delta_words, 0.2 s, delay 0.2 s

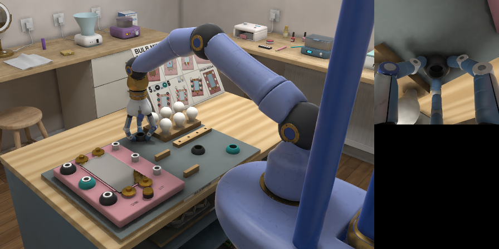R -160 670 1206, 0 100 0, -94 0 34, 40, tips 0 -27 146, 24 14 145, -24 14 145. Base. Camera 696, 0 46 89, 100 -1 0

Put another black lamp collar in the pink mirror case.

R left 2 up 28 near 3 ccw 5 close 15t500516494i481488491m519488491 B500500500
